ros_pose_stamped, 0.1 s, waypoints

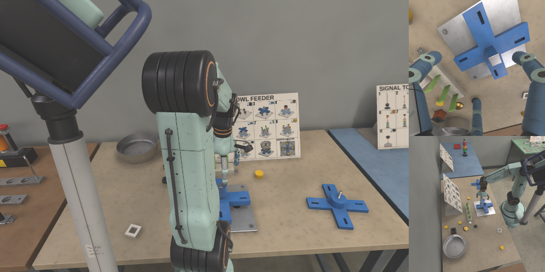R 278 -71 154, -2 4 -100, -55 83 4, 124, tips 0 -70 147, 60 36 147, -60 35 147. Base. Camera -371 -20 718, 84 0 -54, -3 -100 -5
pose: {position: {x: 0.2781, y: -0.0710, z: 0.1541}, orientation: {x: 0.288, y: -0.957, z: -0.020, w: 0.004}}
gripper: {position: 0.1238}
thumb: {thumb_x: 0.0000, thumb_y: -0.0699, thumb_z: 0.1466}
index: {index_x: 0.0604, index_y: 0.0355, index_z: 0.1469}
middle: {middle_x: -0.0602, middle_y: 0.0352, middle_z: 0.1467}
base: {forward: 0.0000, left: 0.0000, turn_left: 0.000}

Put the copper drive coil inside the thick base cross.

pose: {position: {x: 0.3419, y: -0.0271, z: 0.1548}, orientation: {x: 0.020, y: -1.000, z: -0.018, w: 0.010}}
thumb: {thumb_x: 0.0000, thumb_y: -0.0693, thumb_z: 0.1467}
index: {index_x: 0.0611, index_y: 0.0354, index_z: 0.1467}
middle: {middle_x: -0.0603, middle_y: 0.0353, middle_z: 0.1467}
base: {forward: 0.0000, left: 0.0002, turn_left: 0.000}
